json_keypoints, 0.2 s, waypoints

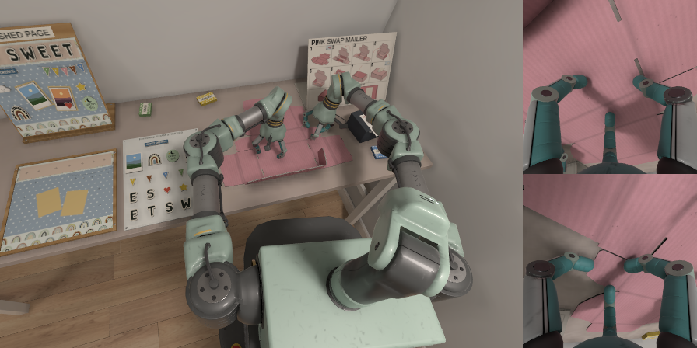R 659 -163 7, -3 19 -98, -17 97 20, 46, tips 0 -33 133, 26 15 133, -26 15 132. L 575 26 18, 1 -1 -100, -18 98 -1, 75, tips 0 46 147, 40 -22 147, -39 -23 147. Base. Camera -26 175 822, 52 -11 -85, -10 -99 7
{"right": {"points": [662.4, -186.2, 124.3, 664.5, -194.7, 0.2, 653.1, -131.3, 13.0], "thumb": [0.0, -33.1, 133.1], "index": [25.8, 14.8, 132.5], "middle": [-25.8, 14.7, 132.4]}, "left": {"points": [574.5, 27.1, 137.8, 566.8, 72.9, 17.3, 583.5, -20.9, 18.2], "thumb": [0.0, 46.0, 147.1], "index": [39.9, -21.9, 146.8], "middle": [-39.3, -22.6, 147.0]}, "base": [0.0, 0.0, 0.000]}

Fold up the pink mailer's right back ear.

{"right": {"points": [662.9, -181.4, 124.6, 664.0, -188.3, 0.7, 652.9, -126.7, 13.6], "thumb": [0.0, -29.1, 132.1], "index": [25.4, 15.2, 132.7], "middle": [-26.1, 14.8, 132.5]}, "left": {"points": [574.3, 27.1, 121.0, 566.2, 75.5, 0.9, 583.8, -21.6, 1.1], "thumb": [0.0, 45.9, 146.8], "index": [38.1, -28.2, 148.4], "middle": [-43.3, -23.6, 148.0]}, "base": [0.0, 0.0, 0.001]}
